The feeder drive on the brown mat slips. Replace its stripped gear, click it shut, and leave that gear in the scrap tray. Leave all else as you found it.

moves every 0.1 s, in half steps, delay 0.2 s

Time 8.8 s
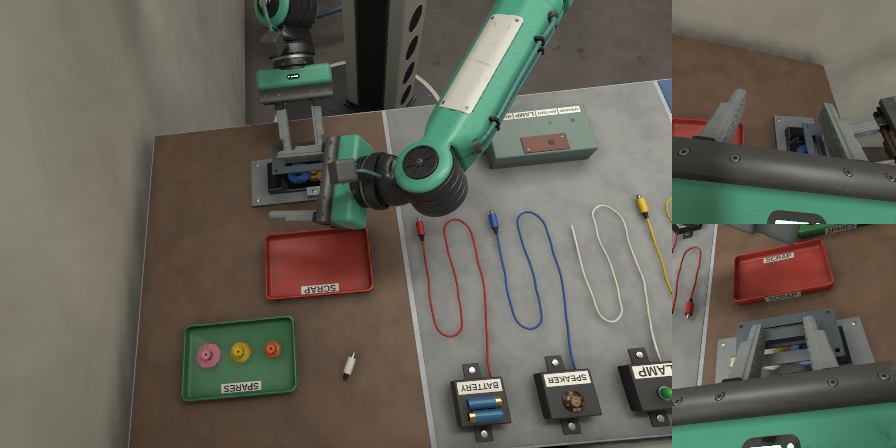C568 R476651340505556418400500494039e428595462 L472637318411541519511480597074e567591386

R399500517500532500500 L505522519493494487480
R395504518500532500500 L509542543487490483500
R396504520498532500500 L512556565481488482491
R400504519498532500500 L509558578480488486500
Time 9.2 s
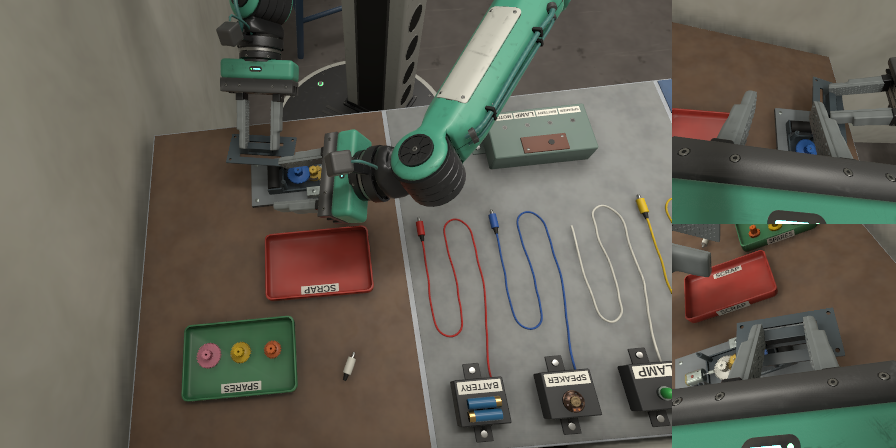C568 R455651343487557419401500516039e428595470 L473642323414549513506484599054e570591391

R410504521500530500500 L506550579481490490497
R431502513500522500500 L502538564484494494500
R452500508500514500500 L501524543489496497500
R476500504500508500500 L499512521
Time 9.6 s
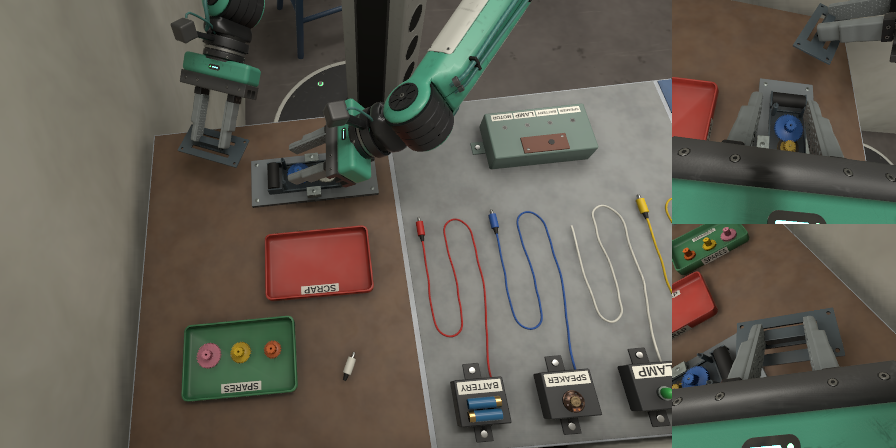C568 R436652346471556422406501535039e427595474 L475653338418557500498498600042e572591408

hold
hold
L501498504
L501498504
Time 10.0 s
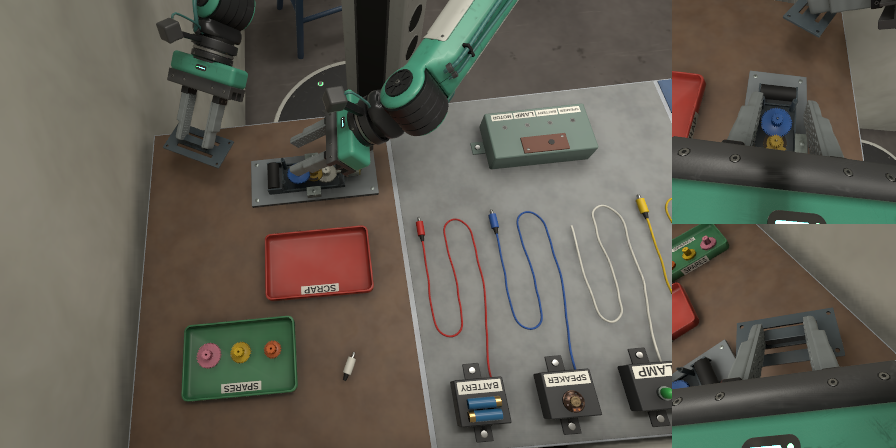C568 R433652346468556424408500539039e427595474 L475655340418557498497500600042e572591411

hold
hold
R502498501 L502500501
hold
hold
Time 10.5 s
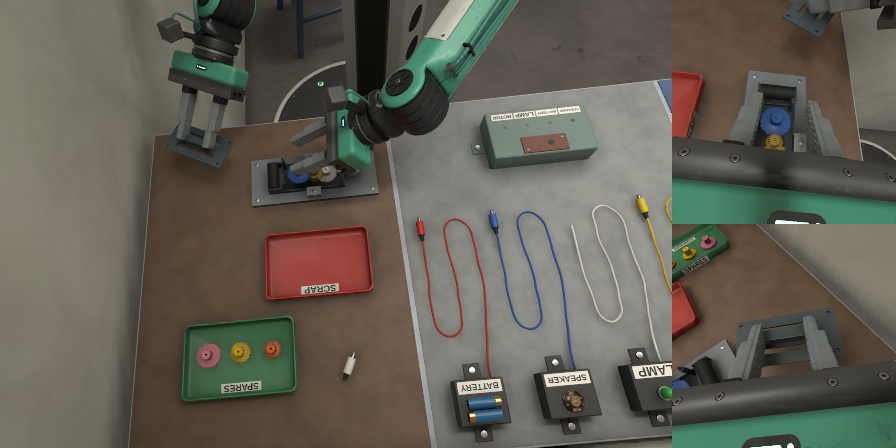C568 R433652346468556424408501539039e427595474 L475655341418557498497500600042e572591411

hold
L496504501500500498489
L494512500500500498477
L493518498
L494522500
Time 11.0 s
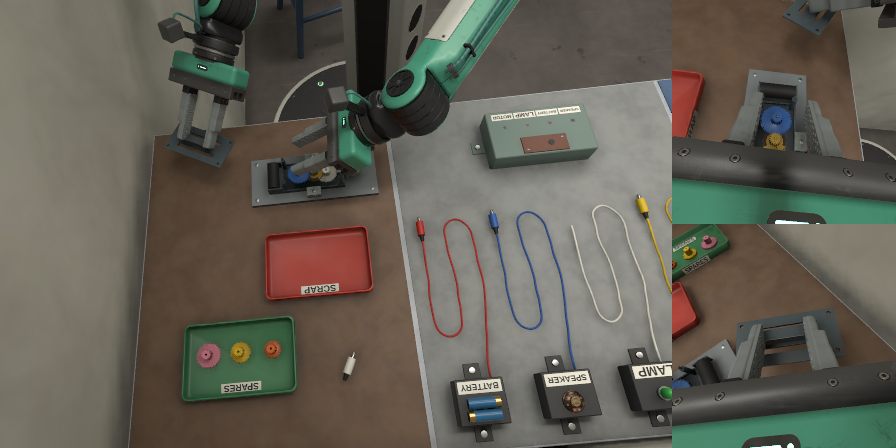C568 R434652346468556424408500538039e427595474 L474656341418558498497500600025e571591411

L496526499
L498530500
L500526500
L500516502
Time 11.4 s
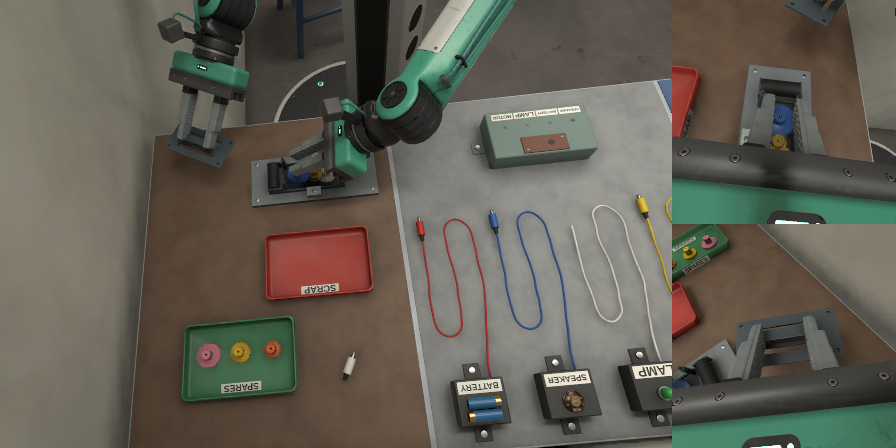C568 R434652346468556424408500538039e427595474 L473661340418558498497500600019e569592409

L500506502
hold
hold
L500498502498500500488
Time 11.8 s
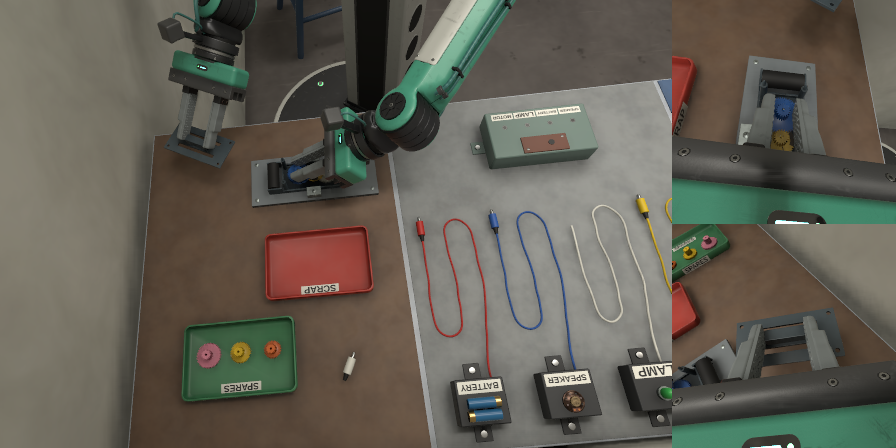C568 R434652346468556424408500538039e427595474 L473665340418558498497500600019e568592409

hold
L500498502500500500500
hold
hold
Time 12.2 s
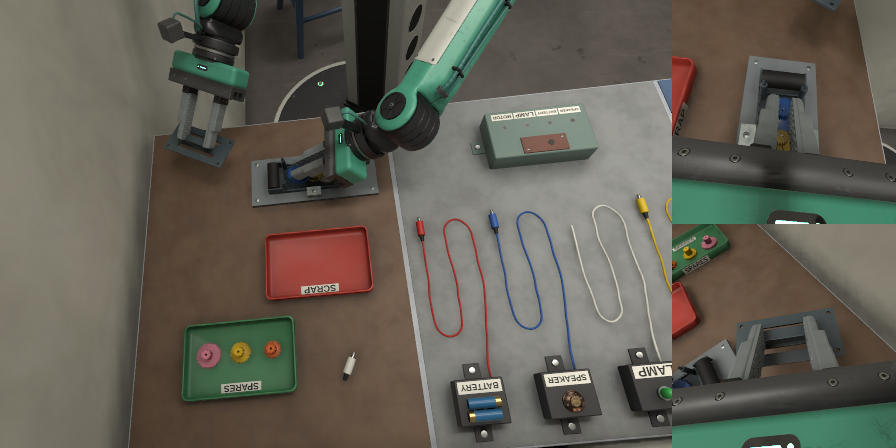C568 R434652346468556424408500538039e427595474 L473665340418558498497500600011e568592409

L500500502500500500504
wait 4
L502486500
L504472499
L504460499
L507454504
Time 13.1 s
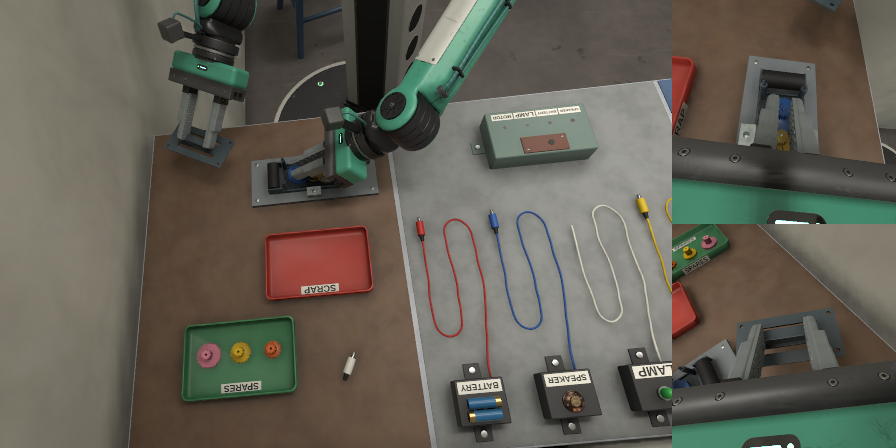C568 R434652346468556424408501538039e427595474 L473663340418558498497500600011e569592409

L513460536
L520474569
L524494589
L524510587
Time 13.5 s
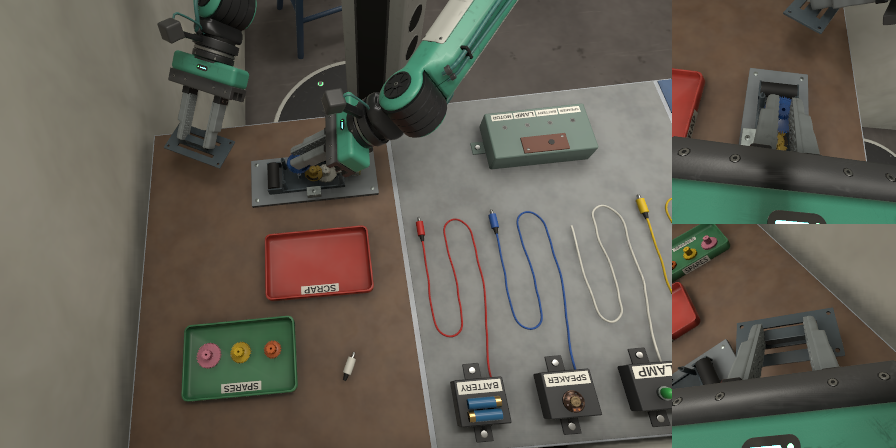C568 R434652346468556424408500538039e427595474 L476655344419558498497500600011e575589416

L518536562
L510556532
L505560511
R500500500 L500550502
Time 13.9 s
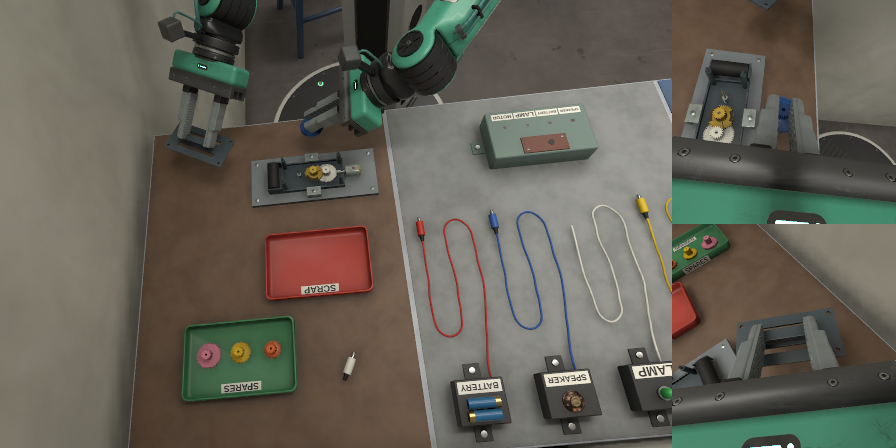C568 R434652347468556424408501538039e427595474 L480660360418558497497500600011e577587425

L500534502
L501520504
L501508504
L500502500
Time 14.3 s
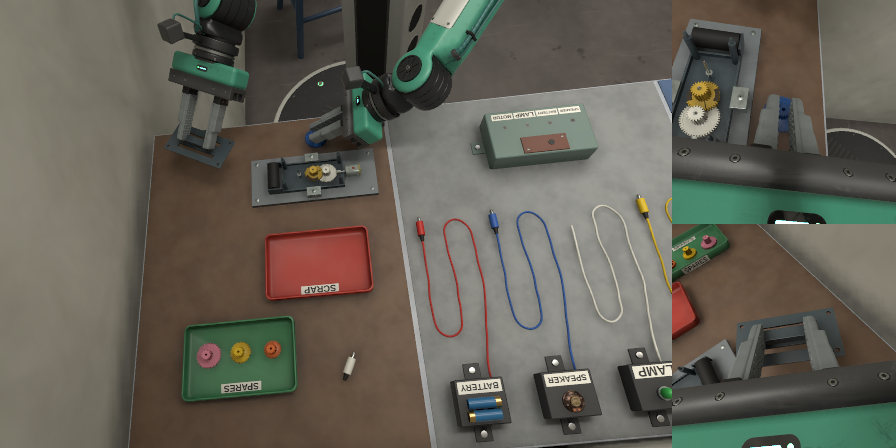C568 R433652346468556424408500538039e427595474 L480669360418558498497500600011e574588423

hold
hold
hold
hold
